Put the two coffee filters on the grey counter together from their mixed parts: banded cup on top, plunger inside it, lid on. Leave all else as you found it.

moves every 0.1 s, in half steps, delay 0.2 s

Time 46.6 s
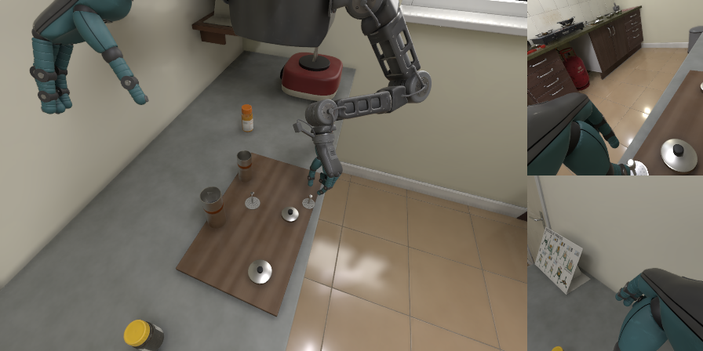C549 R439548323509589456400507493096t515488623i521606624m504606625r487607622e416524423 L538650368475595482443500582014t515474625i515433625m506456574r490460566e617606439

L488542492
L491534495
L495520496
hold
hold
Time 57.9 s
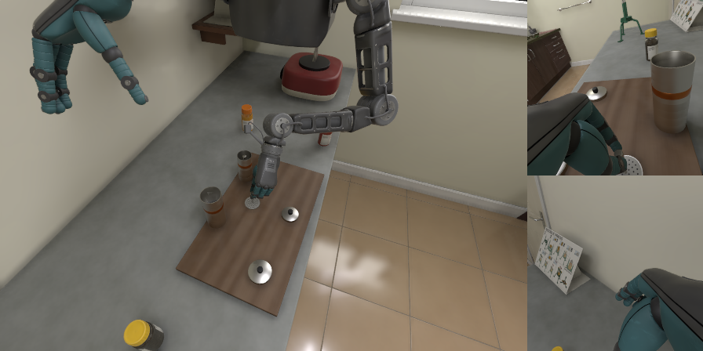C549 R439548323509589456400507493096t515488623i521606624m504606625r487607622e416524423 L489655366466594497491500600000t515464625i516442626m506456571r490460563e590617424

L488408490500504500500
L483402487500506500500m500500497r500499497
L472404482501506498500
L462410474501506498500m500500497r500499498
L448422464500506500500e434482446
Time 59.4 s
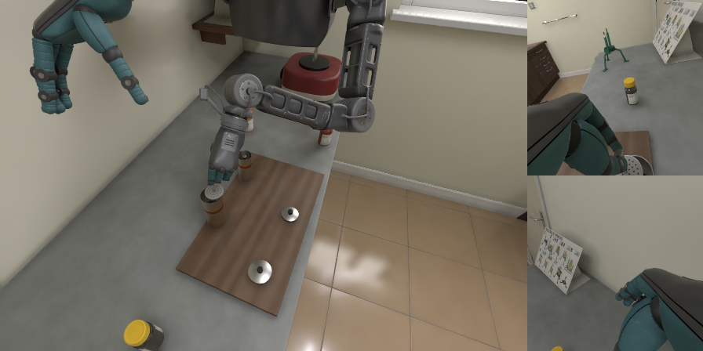C549 R439548323509589456400507493096t515488623i521606624m504606625r487607622e416524423 L465618349466594500499500600000t515464625i516442626m506455563r490457556e562608403

hold
L494502500498500499500
L485506500
L483508501
L489508501
L496510501
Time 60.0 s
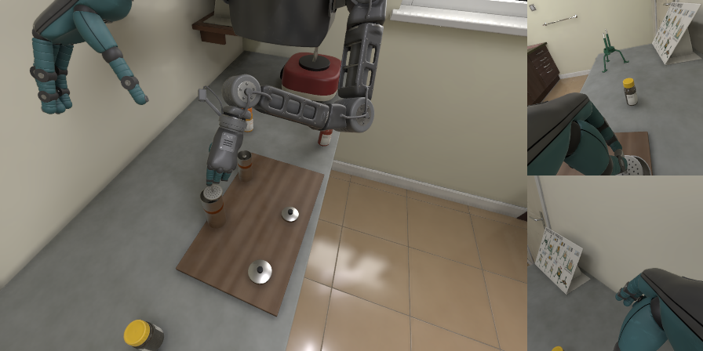C549 R439548323509589456400507493096t515488623i521606624m504606625r487607622e416524423 L464619349466594499499501600000t515464625i516442626m506455563r490457556e561608403

L498516499
L500528500
L500540500
L500548500
L500548500e510508507
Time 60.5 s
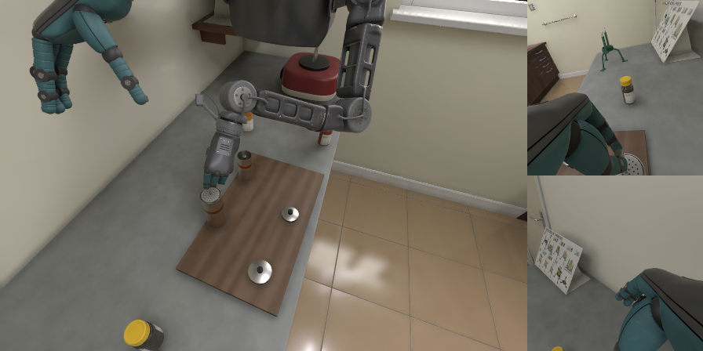C549 R439548323509589456400507493096t515488623i521606624m504606625r487607622e416524423 L462623349466594499499501600000t515464625i516442626m506455563r490457556e560609404

L500544500
L502538501
L499528502
L500514500
L500504500
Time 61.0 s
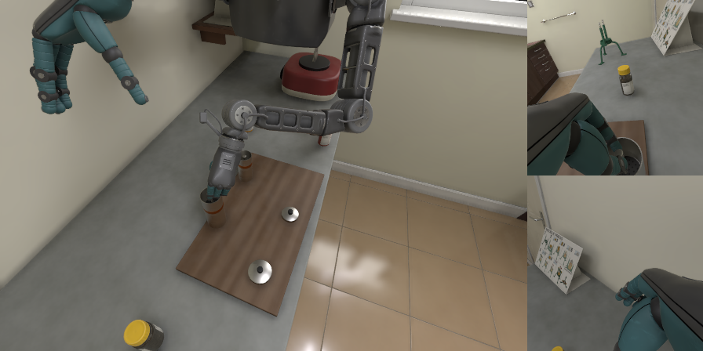C549 R439548323509589456400507493096t515488623i521606624m504606625r487607622e416524424 L462635349466594499499501600000t515464625i516442626m506455563r490457556e562611407

hold
hold
hold
Lt502493498i501507498
Lt500498499i500502499
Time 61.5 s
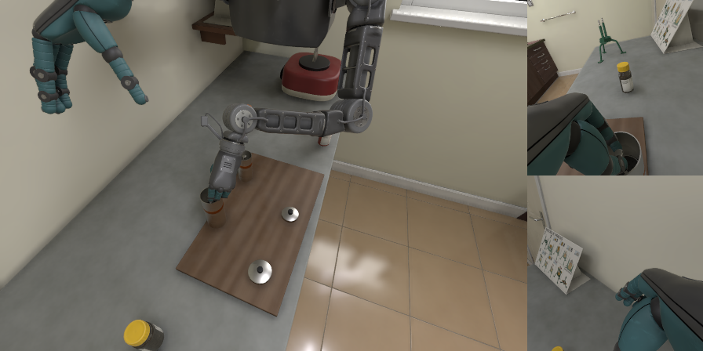C549 R439548323509589456400507493096t515488623i521606624m504606625r487607622e416524424 L462637350466594499499501600000t515464625i516442626m506455563r490457556e562612407

Lt500501500i500499500
Lt500503500i500497500
Lt500504500i500496500
hold
Lm500500502r500501502
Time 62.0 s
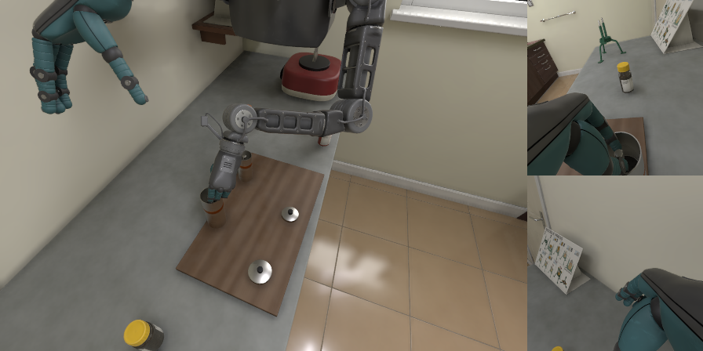C549 R439548323509589456400507493096t515488623i521606624m504606625r487607622e416524424 L462637350466594499499501600004t515466625i516440626m506455563r490457556e562612407

Li499498500
Lt500503500
Li499498500
Lt499504500i499497500
Lt499504501i499497501
L500502500
Lt500499500i500501500m500502510r500501508
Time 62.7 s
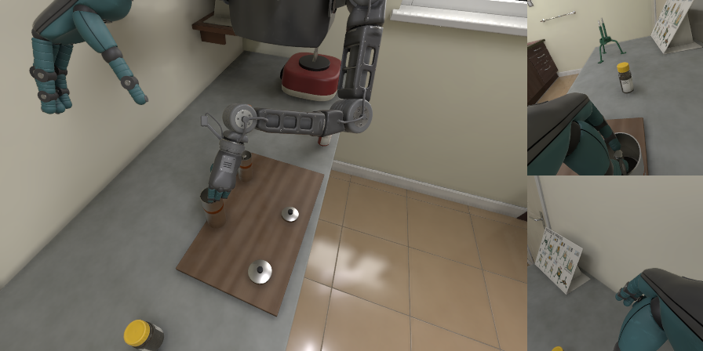C549 R439548323509589456400507493096t515488623i521606624m504606625r487607622e416524424 L462637349466594499499501600006t516468624i516439625m506455564r490458558e562612407

L500502500t500494498i501506498m500502507r500501506
L500498500t500496499i500504499m500501503r500500503
L500494500t500498500i500501500m500499498r500499498
Lt500501501i500498501m500499499r500500499
Lm500500501r500500501
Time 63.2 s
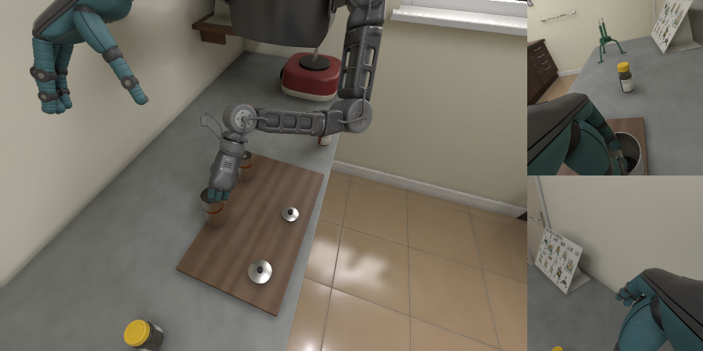C549 R439548323509589456400507493096t515488623i521606624m504606625r487607622e416524424 L462637349466594499499501600001t515465623i516441625m507457570r490459563e562612407

Lt500502500m500500502r500501502
Lm500500502
L500496500t500506500i499494500m500500502r500501503
L500476500t500508500i499492500m500500502
L502458499m500500502r500500502
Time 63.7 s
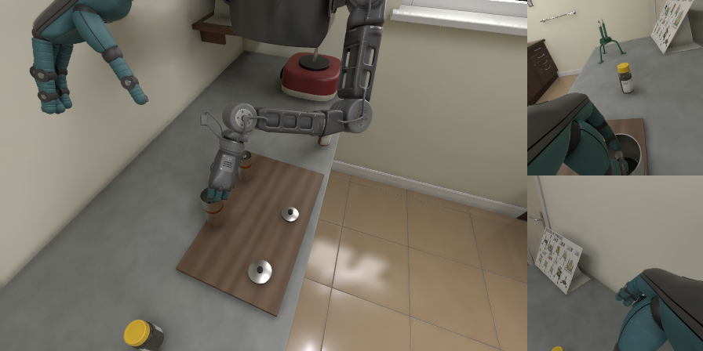C549 R439548323509589456400507493096t515488623i521606624m504606625r487607622e416524424 L462636349466594499499501600005t515468624i516439626m507456572r490460564e562612407

L515458485500498500500
L531474471500494500500i500498500
L553494453500490500500e530492488
L567512440500486500500e542492491
L576526432500482500500
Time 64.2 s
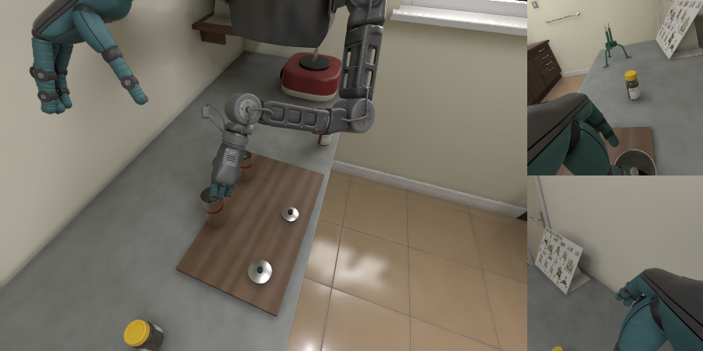C549 R439548323509589456400507493096t515488623i521606624m504606625r487607622e416524424 L467628345466594498497501600016t515475624i515431625m507456574r490460566e563610405

L576534432499480502500
L573542434499480502500
L571544433499480502500
L567548434499480502500
L562554437499482502500e516496496
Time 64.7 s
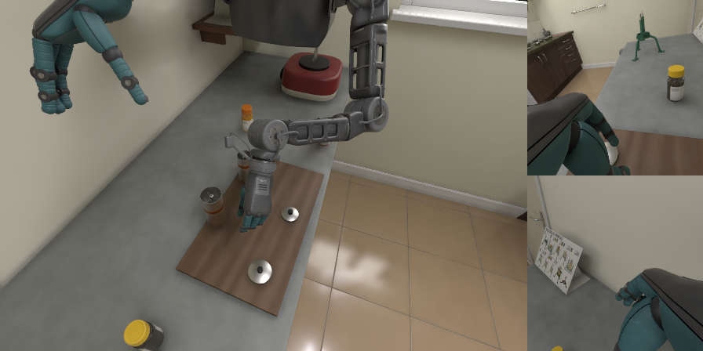C549 R439548323509589456400507493096t515488623i521606624m504606625r487607622e416524424 L486636327466594492480501598016t515475624i515431625m507456574r490460566e573609404

L551556444500486500500
L538554453500488500500
L520548468
L505540481
L498522491
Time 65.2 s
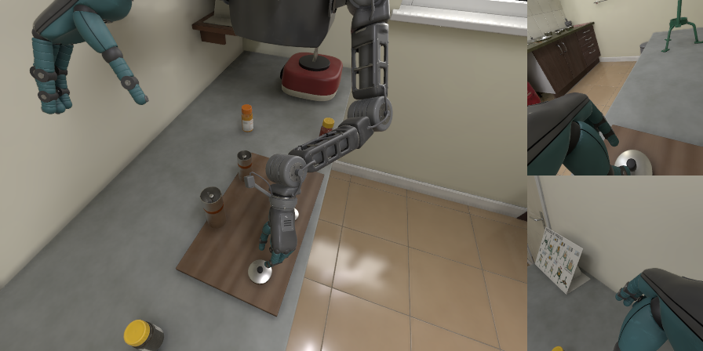C549 R439548323509589455400507493096t515488623i521606624m504606625r487607622e416524424 L500650312466593488467500594016t515475624i515431625m507456574r490460566e575609404

L499508498
hold
hold
L494520498500498500500
L487540496
L483544495
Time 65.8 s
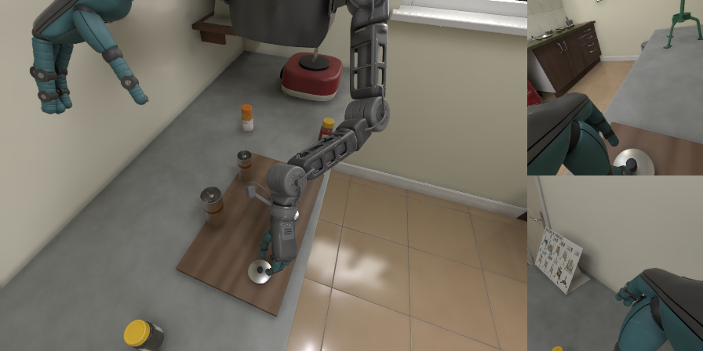C549 R439548323509589456400507493096t515488623i521606624m504606625r487607622e416524424 L500654311466593488467500594016t515475624i515431625m507456574r490460566e574609404

L487534494
L495518496
L498506499
hold
hold
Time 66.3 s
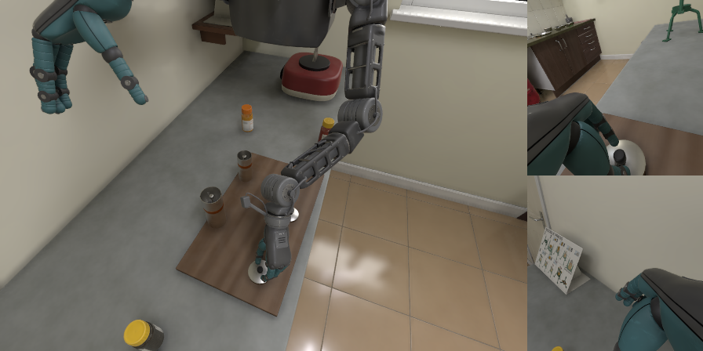C549 R439548323509589456400507493096t515488623i521606624m504606625r487607622e416524423 L497663309466593488466500594016t515475624i515431625m507456574r490460566e568610404

Lt500496500i500505500
hold
Li500505500
Lt500497501i500506500
Lt500497500i500506500
Lt500496500i501506500
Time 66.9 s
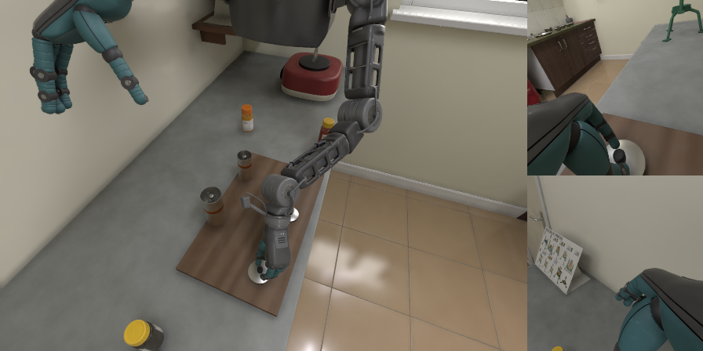C549 R439548323509589456400507493096t515488623i521606624m504606625r487607622e416524424 L497663309466593488466500594011t515472624i515435626m507456574r490460566e568610404

Lt500495500i501505500
Lt499500500i500502500
Lt500495499i501506498r500500499
Lt501490497i502511496m500500497r500500497
L499498502t501487496i502513495
